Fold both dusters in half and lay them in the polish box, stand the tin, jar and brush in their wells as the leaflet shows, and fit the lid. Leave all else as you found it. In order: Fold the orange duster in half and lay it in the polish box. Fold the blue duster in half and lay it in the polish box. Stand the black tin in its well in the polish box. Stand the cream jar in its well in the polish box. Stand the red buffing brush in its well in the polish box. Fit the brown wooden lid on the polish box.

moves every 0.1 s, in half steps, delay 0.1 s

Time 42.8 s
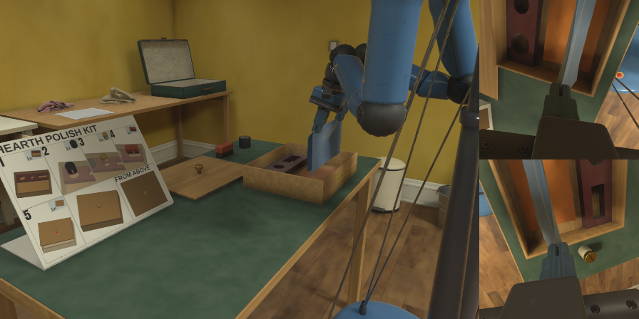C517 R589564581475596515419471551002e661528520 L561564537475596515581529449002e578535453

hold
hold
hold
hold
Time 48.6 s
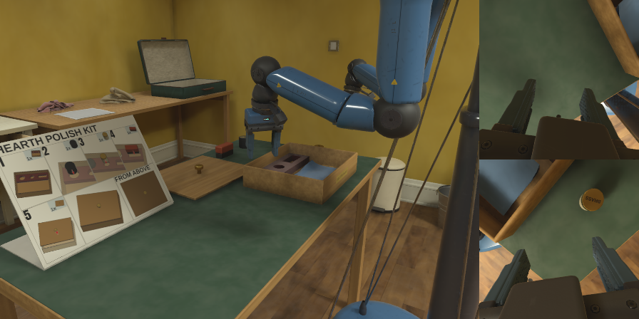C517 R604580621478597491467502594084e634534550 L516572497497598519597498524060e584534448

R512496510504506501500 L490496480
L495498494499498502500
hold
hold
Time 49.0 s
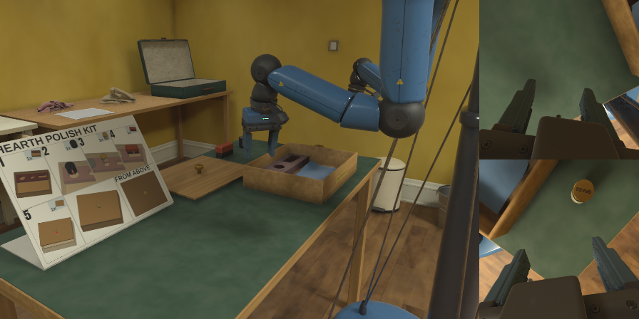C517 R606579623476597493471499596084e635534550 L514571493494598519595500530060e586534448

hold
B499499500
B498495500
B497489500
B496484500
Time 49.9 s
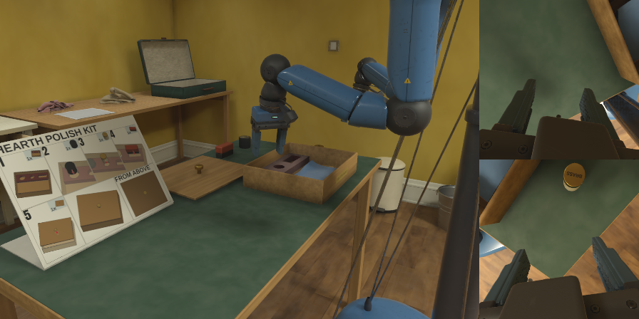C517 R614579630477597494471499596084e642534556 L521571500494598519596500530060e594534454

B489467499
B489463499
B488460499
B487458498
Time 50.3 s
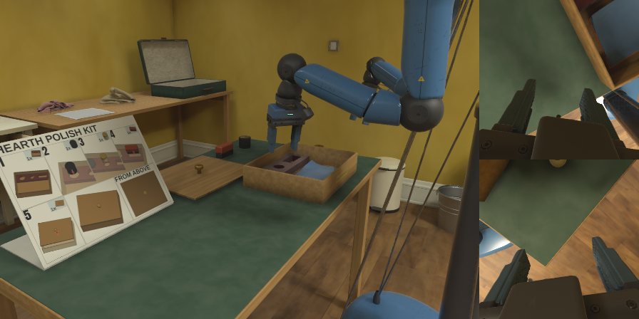C517 R626579639477597494471499596084e655534566 L533571510494598519596500529060e605534464

B486456498
B486454499
B486453499
B485452498
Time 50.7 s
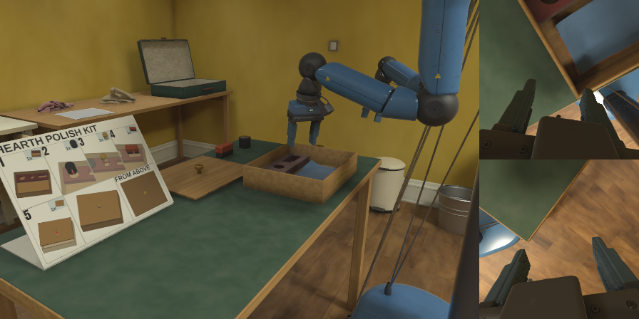C517 R643579653477597494472499596084e671534579 L549571524494598519596500529060e621534477

L500500500 B485451498
B485451499
B485451499
B485451498
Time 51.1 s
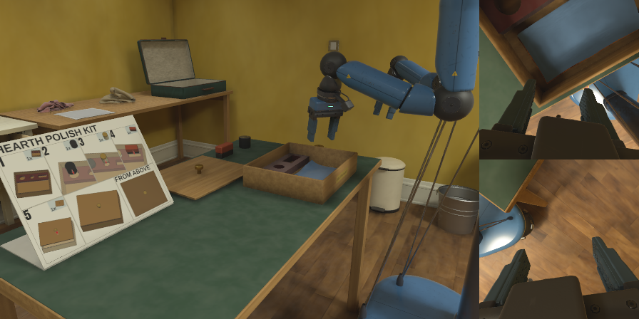C517 R661579668477597494472499596084e688534594 L567571539494598519596500528060e638534492

B485452498
B486453499
B486455499
B487457498
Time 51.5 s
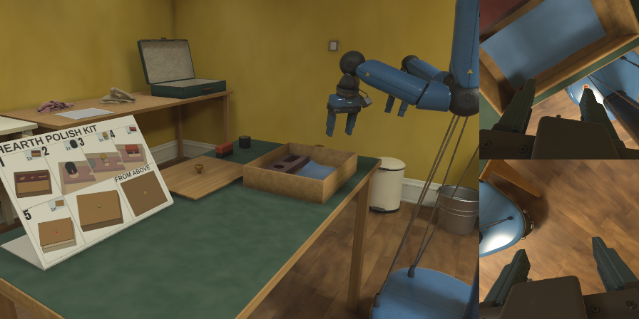C517 R679579682476597494473499596084e706534608 L584571554494598519596500528060e656534507

B488460498
B488462499
B489465499
B490468499
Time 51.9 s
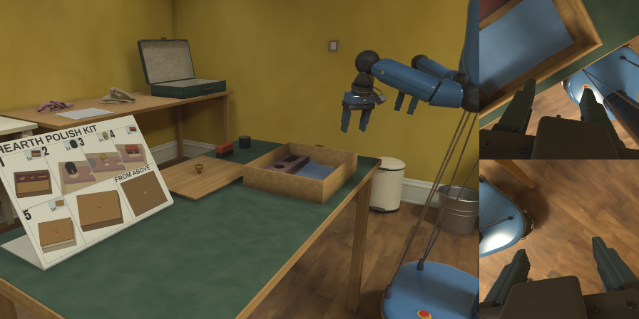C517 R695579695476597494473500596084e721534620 L599571567494598519596500527060e670534519

B492472499
B493476499
B494479499
B494483500
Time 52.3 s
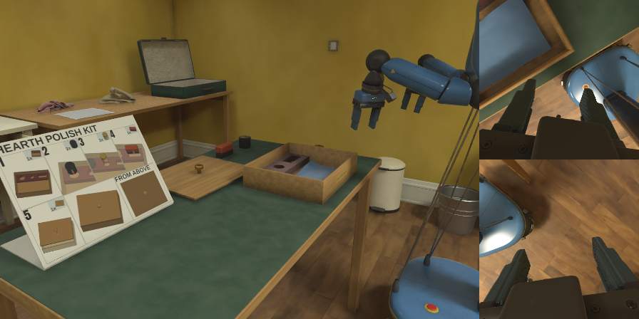C517 R706579703476597494473500596084e732534628 L610571576494598519596500527060e681534528

B496488500
B498492500
hold
B500498502
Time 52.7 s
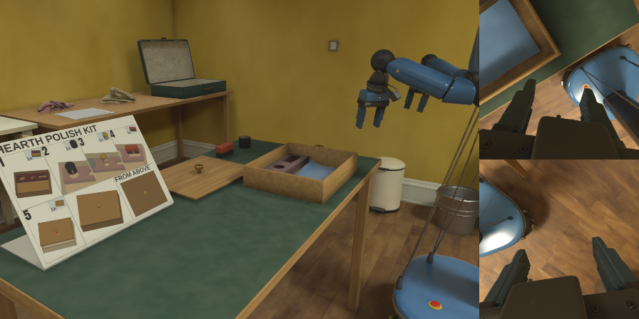C517 R711579707476597494474499596084e737534632 L615571580494598519596500527060e685534532

B500496505
B501492511
B502487517
B503483522
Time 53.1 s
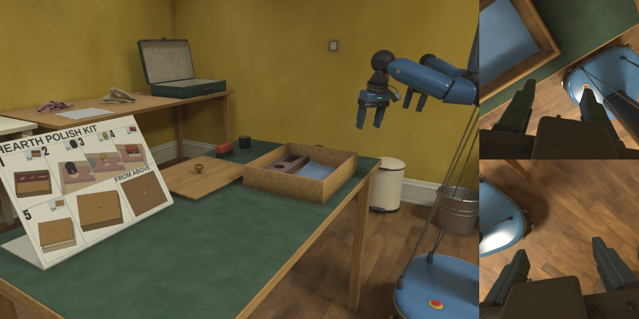C517 R708579708477597494472499596084e737534634 L615571579494598519596500529060e687534533

B503480527
B504477532
B505473537
B506470542
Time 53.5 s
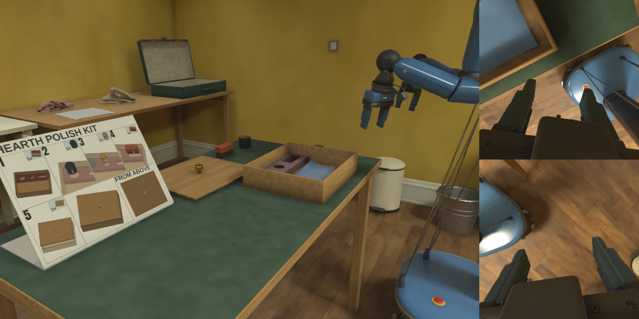C517 R701579715477597492464499593084e735534643 L618571578493598519593500537060e694534538

B507467546
B508463550
B509460555
B509458559
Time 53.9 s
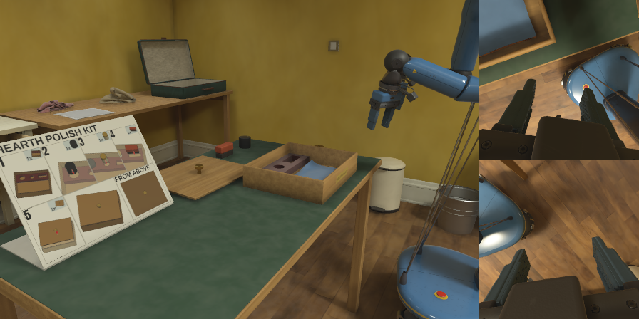C517 R686579723479597489451499587084e730534658 L623571577490598517587500549060e704534548

B510455562
B510453566
B511451569
B512449572
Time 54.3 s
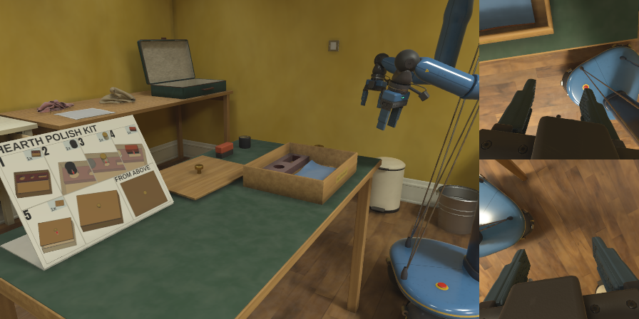C517 R664579733481597485435499576084e719534676 L631571577487598515576500565060e715534563

B513446575
B513444577
B513444578
B513443580
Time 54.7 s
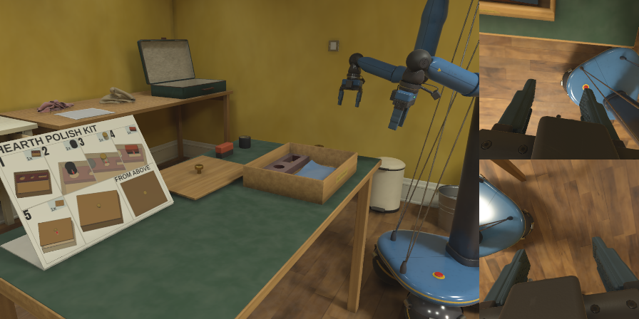C517 R636579737485597481419499559084e703534696 L639571578484598512559500581060e725534585

B514441582
B514440583
B514441584
B514441584
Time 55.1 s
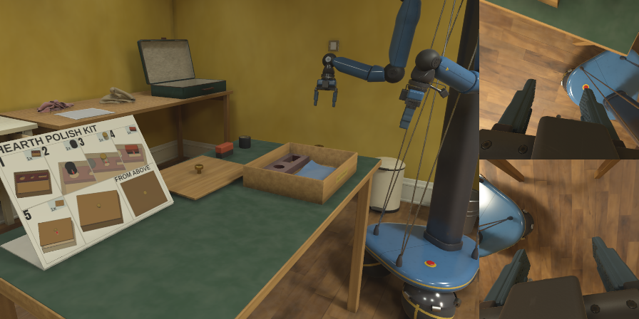C517 R605579735490597478407499537084e680534712 L648571582481598507536500593060e729534610

B515440584
B515440583
B514441583
B513442582
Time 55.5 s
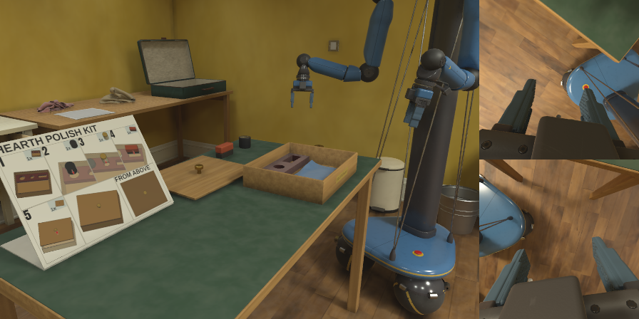C517 R574579725497597476401499512084e653534721 L656571588480598502511500599060e727534636

B513443580
B513443578
B513445577
B512447574
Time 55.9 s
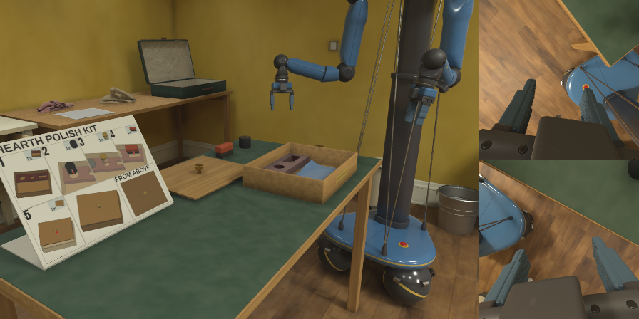C517 R548579708503597476401499487084e625534724 L662571596480598497486500599060e718534660

B512449571
B511451569
B511453566
B509456562
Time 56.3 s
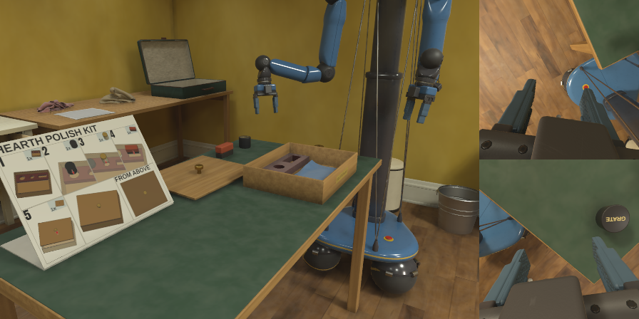C517 R529579687508597477406500465084e601534720 L665571603481598493464500593060e706534678

B509458558
B508461554
B507464550
B506468545
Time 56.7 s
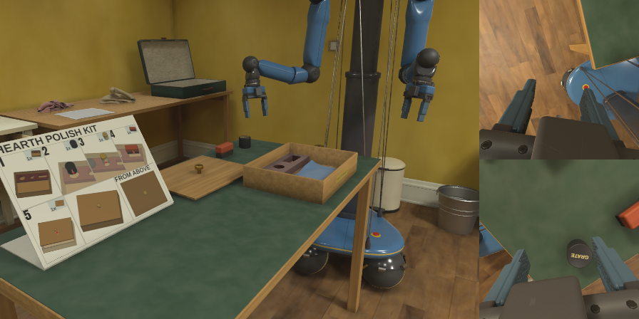C517 R518579667512597479414500448084e582534713 L666571610483598489448500585060e693534691

B506471541
B505474536
B504477531
B503481526
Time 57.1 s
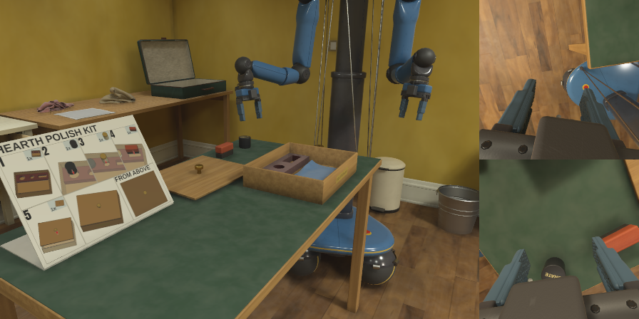C517 R512579652515597481422500438084e570534706 L667571615485598487437500578060e683534699

B503485521
B502489516
B501492511
hold
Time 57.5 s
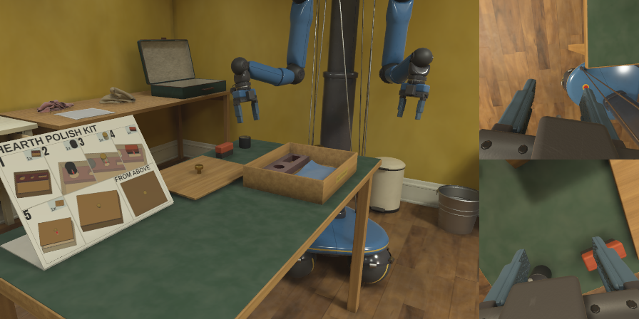C517 R509579644516597482426500432084e564534702 L666571617486598486432500573060e677534702

hold
hold
R502492501 L502494501
R500480500e500482500 L500480500e500482500
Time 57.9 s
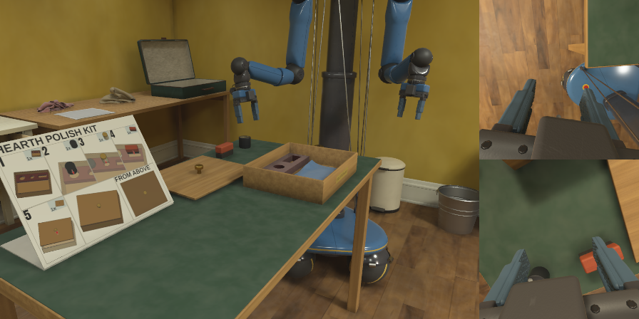C517 R509579643516597482427499432084e563534702 L667571618486598486431500573060e676534703

R498468499e500464500 L498466499e500464500
R498464499e500458500 L498464499e499458502
R500472500e500468500 L499472502e499468502
R502486501e500484500 L501486503e500484500
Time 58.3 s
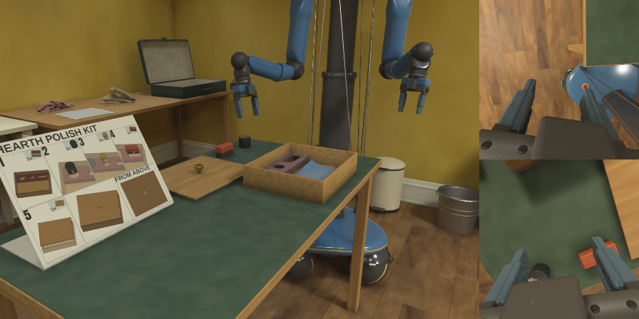C517 R509573643516597482427499432084e563528701 L667564617486598486431500573060e676528703

hold
hold
hold
hold
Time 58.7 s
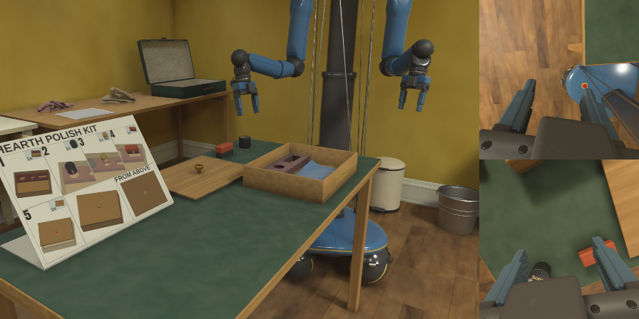C517 R509571643516597482427499432084e563526702 L667563618486598486431500573060e676526703

R497506510500496500500
R495514522500490500500
R494528538500482500500
R491540554500476500500
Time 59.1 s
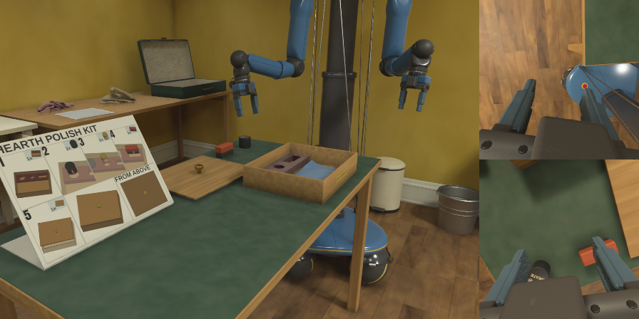C517 R509573645517597483429500429084e563526702 L667563618486598486431500573060e676526703

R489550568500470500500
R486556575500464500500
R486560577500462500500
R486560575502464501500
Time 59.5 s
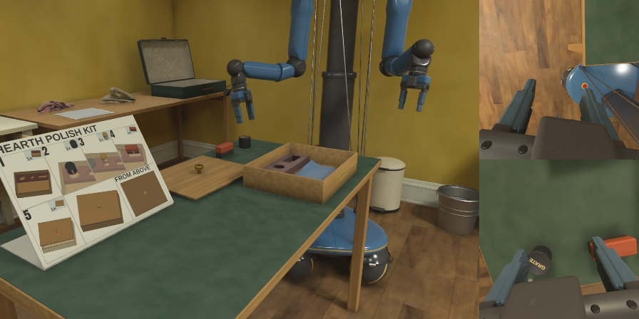C517 R506583660521597486447499415084e565526704 L667563618486598486431500573060e676526703

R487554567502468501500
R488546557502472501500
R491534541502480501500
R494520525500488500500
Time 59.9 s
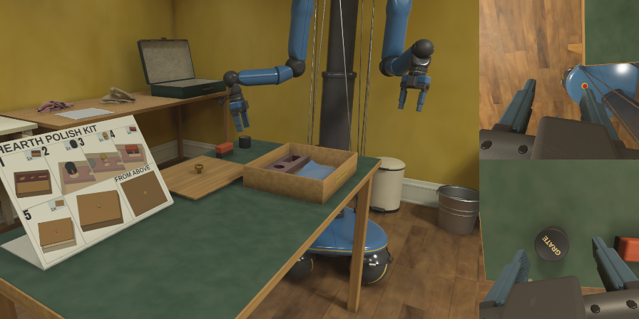C517 R504596675524597492470500405084e564526704 L667563618486598486431500573060e676526703

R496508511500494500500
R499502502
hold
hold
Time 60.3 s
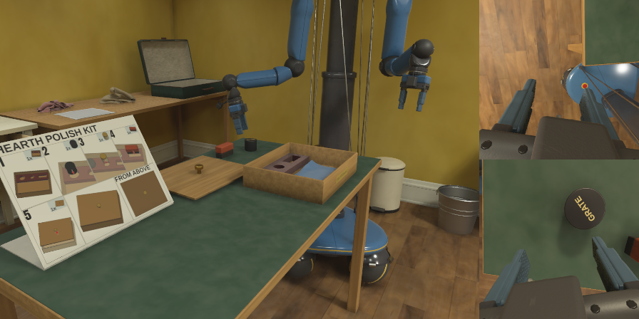C517 R503599678525597494476500403084e564526704 L667563618486598486431500573060e676526703

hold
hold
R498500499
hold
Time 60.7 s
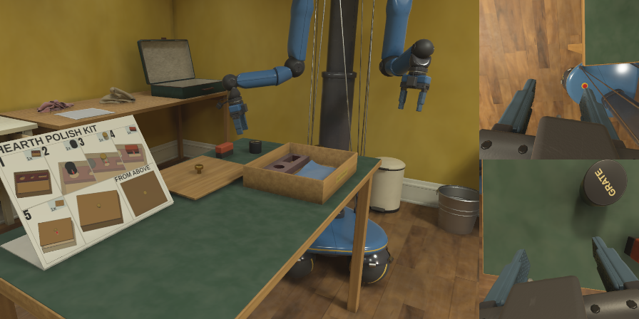C517 R503599678524597494476500403084e564526704 L667563618486598486431500573060e676526703

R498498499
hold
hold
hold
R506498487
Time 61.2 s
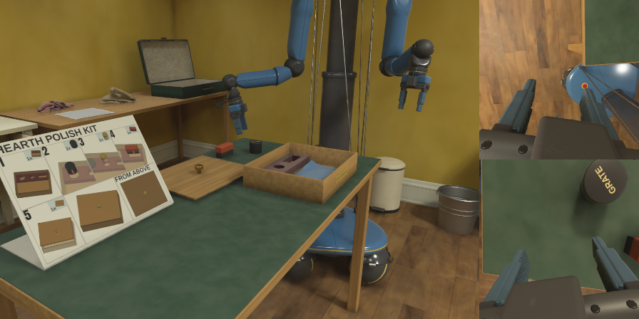C517 R503598678524597494476500403084e563526704 L667563618486598486431500573060e676526703

R514494471
R525494449499500502500
R534496431
R542500427
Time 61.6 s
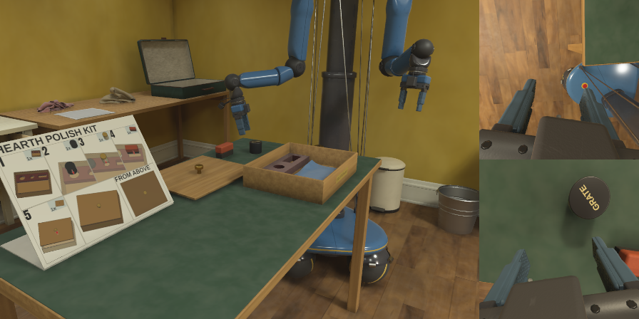C517 R507598669524597494476500403084e565526704 L667563618486598486431500573060e676526703

R543502432
R535506450
R524508470
R513504485
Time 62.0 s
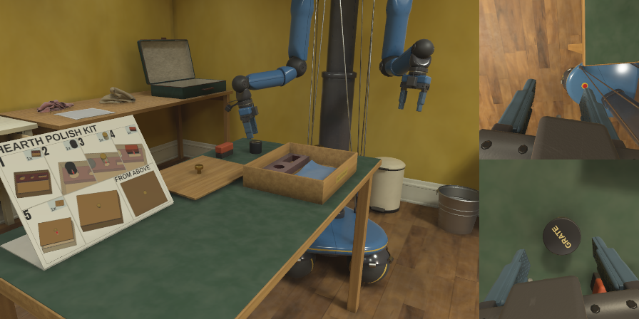C517 R515599656523597494476500403084e566526704 L667563618486598486431500573060e676526703

hold
hold
hold
R504510501
R506520500
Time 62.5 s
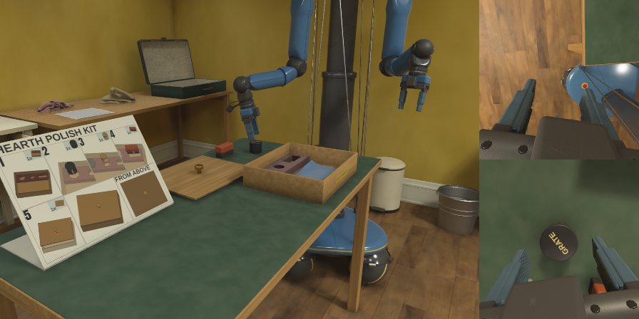C517 R516599655524597494476500403084e566526704 L667563618486598486431500573060e676526703

R509530499
R509538499
R507534498
R505522497
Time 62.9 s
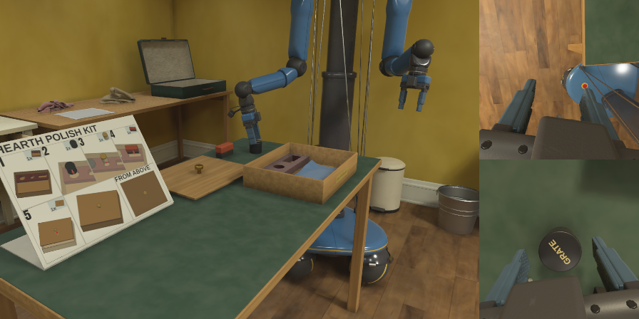C517 R518605655524597494476500403084e566526704 L667563618486598486431500573060e676526703

R503510499
hold
hold
R500500500500498500461
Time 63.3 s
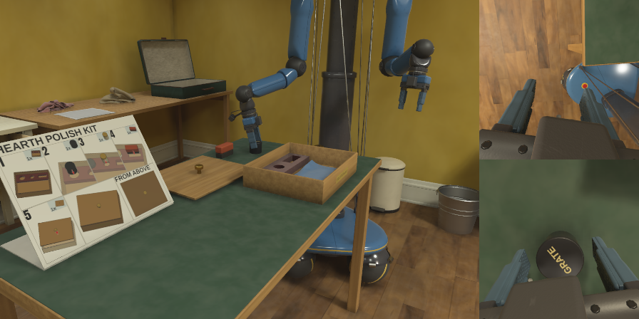C517 R518609655524597494476500403084e565526703 L667563618486598486431500573060e676526703

hold
hold
hold
hold
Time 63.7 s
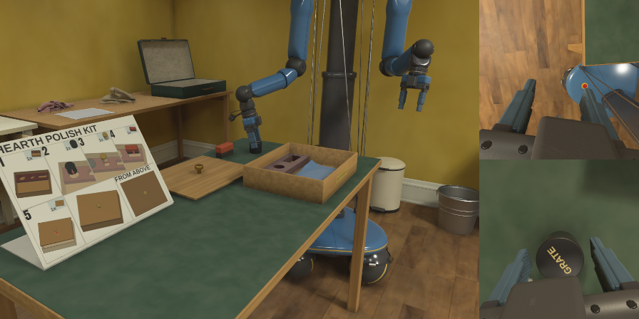C517 R518609655524597494477500403071e565526703 L667563618486598486431500573060e676526703

hold
hold
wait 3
R500488500
R501474498500502500500
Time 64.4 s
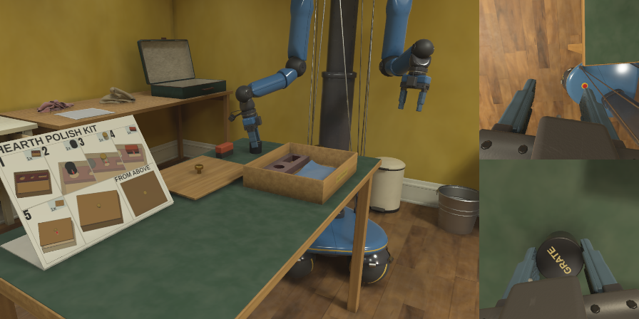C517 R518609655524597494476500403055e565526703 L667563618486598486431500573060e676526703

R497456489500506500500
R495440475501510498500
R492428453501514498500
R487422435500522500500
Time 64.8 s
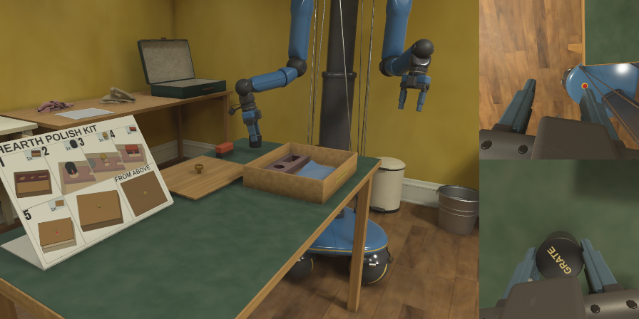C517 R518599652524597493472500404055e566526704 L667563618486598486431500573060e676526703

R484422419500528500500
R483424409498530499500
R482424404498532499500
R482424406501532498500
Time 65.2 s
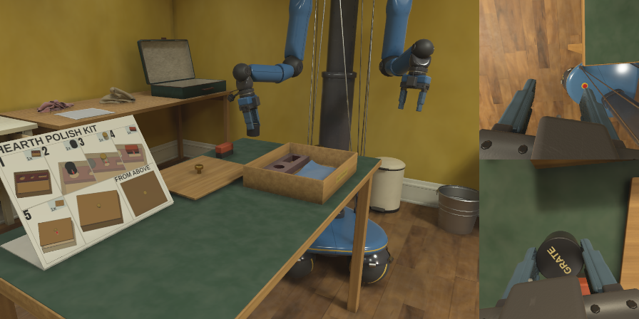C517 R514582635522597488454500411055e559526697 L667563618486598486431500573060e676526703

R482424406501532498500
R481426408500532500500
R484432417500528500500
R486442431498524499500
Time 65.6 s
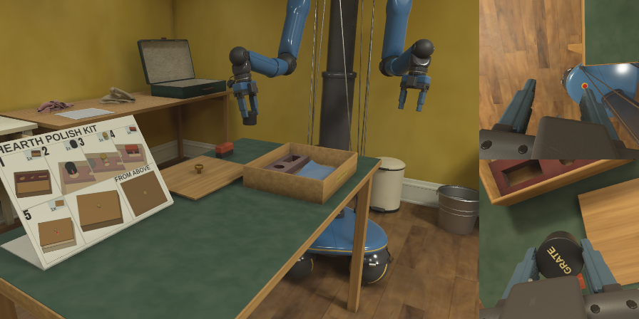C517 R510566614519597484433500425055e550522684 L667563618486598486431500573060e676526703

R490458451498518499500
R495474471500512500500
R498488487
R499494496
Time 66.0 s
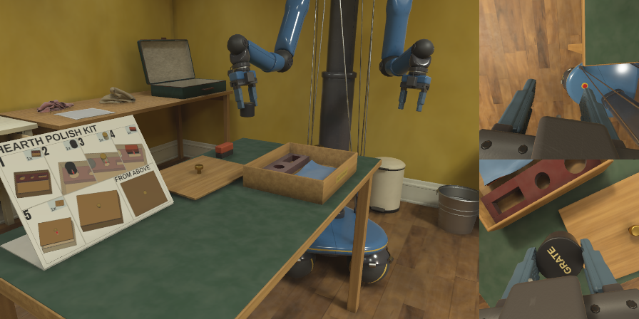C517 R508556602516597481423501436055e545518675 L667563618486598486431500573060e676526703

hold
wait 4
R501500503
hold
hold
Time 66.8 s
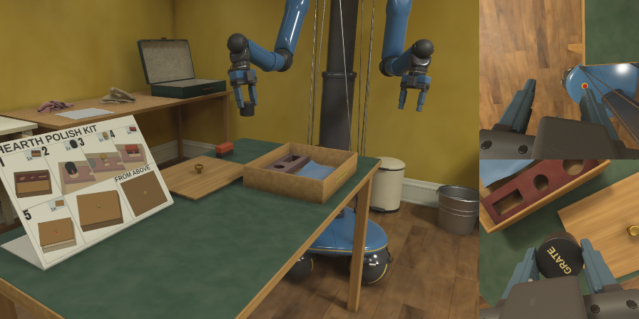C517 R508556601516597481423501436055e545518675 L667563618486598486431500573060e676526703

hold
R500502500 L500502500
R500510500e502514501 L500512500e501512498
R500524500e502528501 L500526500e501528498
R500536500e502540501 L500536500e500538500
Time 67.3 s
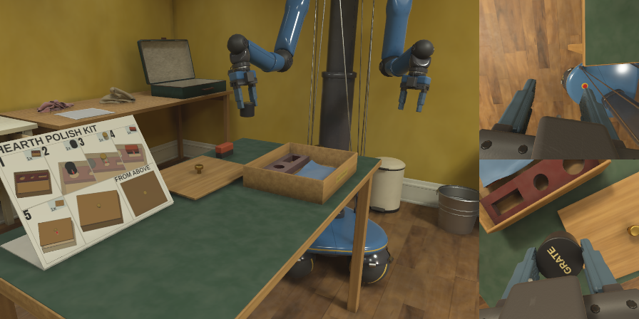C517 R508557602516597481423500436055e545519675 L667564618486598486431500573060e676527703

R500546500e501542503 L500546500e499540502
R500548500e501542503 L500550500e499540502
R500544500e501542503 L500546500e499540502
R499540502e501542503 L502540501e500540500
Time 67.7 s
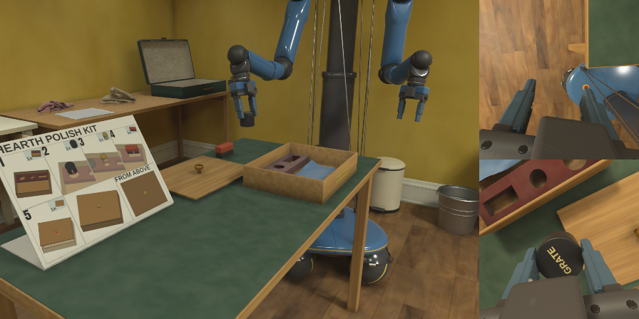C517 R508567601516597481423500436055e545528675 L667574618486598486431500573060e676536703

R501538503e501542503 L502538501e500540500
R502538501e502540501 L500538500e500540500
R500536500e500540500 L500538500e500540500
R500538500e500540500 L500540500e500540500
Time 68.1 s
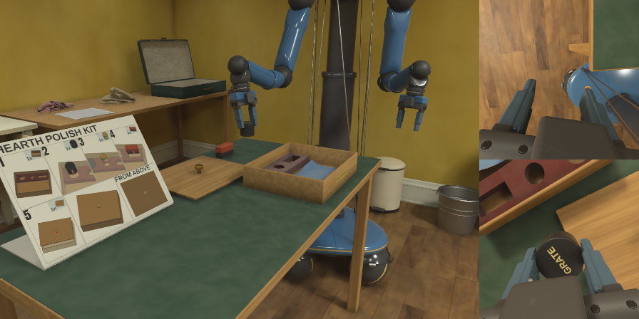C517 R508577602516597481423500436055e545537675 L667583618486598486431500573060e676545703

R500538500e500540500 L500540500e500540500
R500536500e500540500 L500536500e500540500
R500536500e500540500 L499536502e500540500
R500534500e500540500 L500534500e500540500
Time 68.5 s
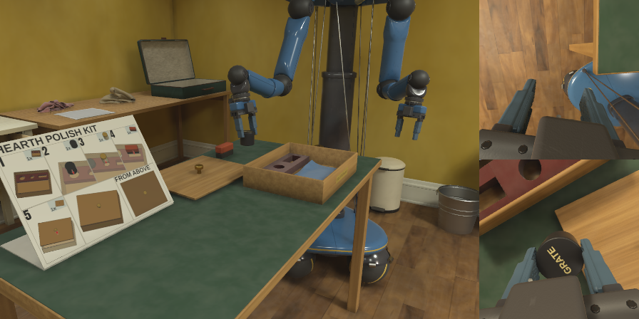C517 R508585602516597481423500436055e545546675 L667592617486598486431500573060e676554703

R500524500e500538500 L500526500e499538496
R500510500 Le501522498
R500500500
hold
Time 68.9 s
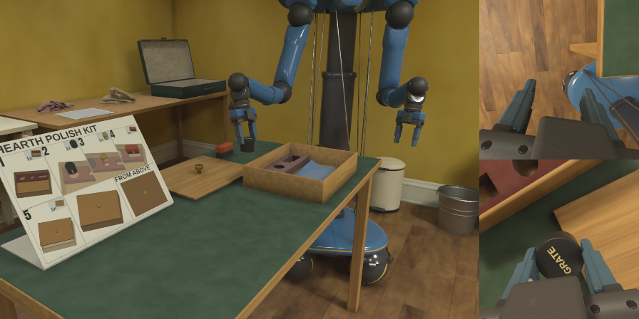C517 R508591601516597481423501436055e545553675 L667598617486598486431500573060e676561703

hold
hold
R504494489
R509484471
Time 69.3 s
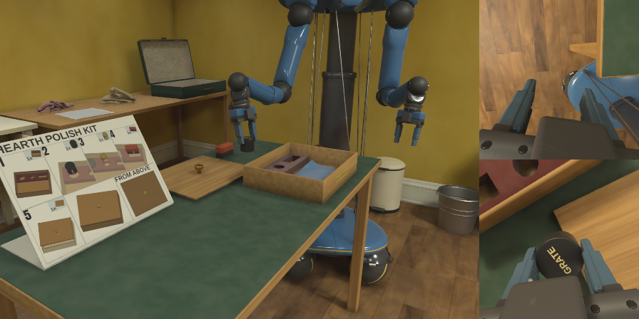C517 R508591602516597481423500436055e545553675 L667597618486598486431500573060e676561703

R516474449499500502500
R524470426
R532472405
R538476394
